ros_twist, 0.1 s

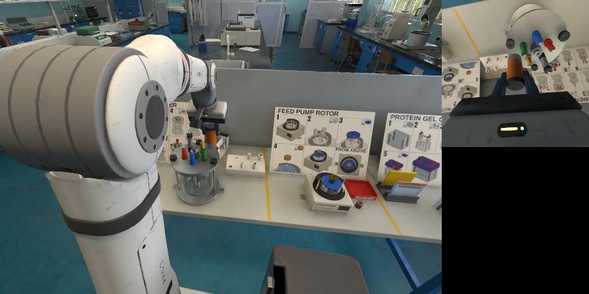R 72 -505 1082, -1 -35 -94, 100 0 -1, 35. Base. Head -80 37. Camera -62 64 1458, 14 -78 -60, -98 -17 0

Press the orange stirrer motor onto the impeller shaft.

twist: {linear: {x: 0.109, y: -0.006, z: 0.002}, angular: {x: -0.04, y: 0.02, z: 0.21}}
gripper: {position: 0.025}
cmd_vel: {linear: {x: 0.000, y: 0.000}, angular: {z: 0.00}}
head: {pan: 0.00, tilt: 0.00}
